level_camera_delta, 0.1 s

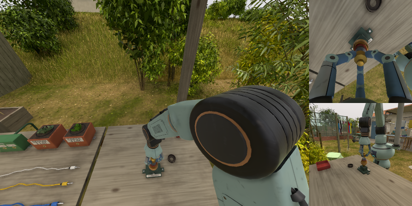R -8 620 304, 0 100 0, 31 0 -95, 25, tips 0 -21 146, 18 11 146, -18 9 146. Base. Camera 1576, 0 59 81, 100 0 0

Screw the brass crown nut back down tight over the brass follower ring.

R499506500500509500486t500513494i485491492m514491492 B500500500
